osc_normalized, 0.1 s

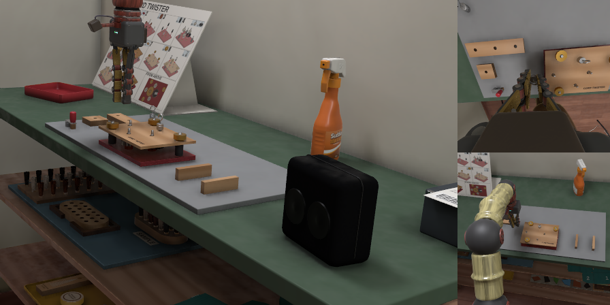R 584 200 120, -1 0 -100, 13 -99 0, 13. Base. Camera 68 -1362 435, 44 86 -26, 89 -44 7

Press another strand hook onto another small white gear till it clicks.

[-0.004, -0.099, -0.006, -0.010, -0.001, 0.271, 0.99, 0.000, 0.000, 0.000]
